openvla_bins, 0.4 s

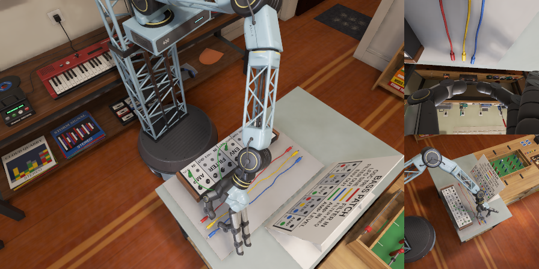R 47 302 870, -40 83 39, 68 56 -47, 19, tips 0 -22 158, 30 121 160, 0 20 160, -30 125 157. Base. Camera 1787, -6 -57 -82

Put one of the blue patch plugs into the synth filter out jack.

132 147 149 128 133 136 31 128 128 128 128 129 127 128 128 128 128 128 128 128 128 128
